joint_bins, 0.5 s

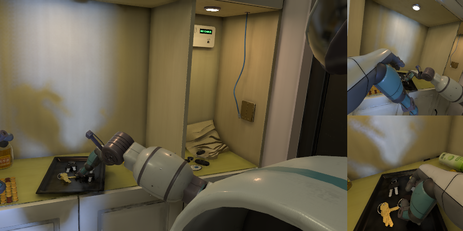R joints 69 8 -39 70 6 -62 90, 997 26 1049, 45 51 -74, 78 -63 4, 16, tips 25 33 134, 26 83 135, 9 55 90. L joints 43 35 14 106 91 -76 13, 674 311 1257, 8 -83 -55, -89 19 -42, 119, tips 21 14 152, 30 -130 154, 6 -130 154. Torso joints 526. Camera -22 355 1516, 79 -57 -22, -57 -82 6

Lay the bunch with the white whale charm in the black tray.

129 150 127 174 146 90 107 38 128 126 128 128 129 128 128 128 130 127 128 128 128 128 128 127 255 128 128 128 128 128 128 128 128 128 129
